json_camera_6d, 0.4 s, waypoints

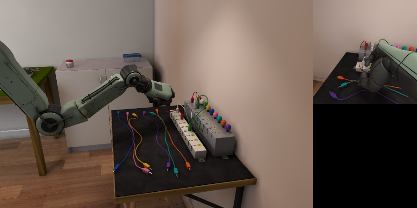R 21 -12 1137, 0 54 84, 100 -8 5, 10, tips 22 36 129, 23 77 131, 8 53 89, -13 49 80. Base. Camera 529, 0 -93 -38
{"arm": {"position": [0.021, -0.012, 1.137], "rotation": [-0.089, -0.840, 0.535, 0.996, -0.076, 0.046], "gripper": 0.010, "thumb": [0.022, 0.036, 0.129], "index": [0.023, 0.077, 0.131], "middle": [0.008, 0.053, 0.089], "ring": [-0.013, 0.049, 0.080]}, "base": [0.000, 0.000, 0.000]}

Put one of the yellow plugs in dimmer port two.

{"arm": {"position": [-0.031, 0.016, 1.166], "rotation": [-0.430, -0.770, 0.472, 0.869, -0.210, 0.448], "gripper": 0.010, "thumb": [0.022, 0.036, 0.128], "index": [0.023, 0.076, 0.131], "middle": [0.008, 0.053, 0.089], "ring": [-0.013, 0.049, 0.079]}, "base": [0.000, 0.000, 0.000]}
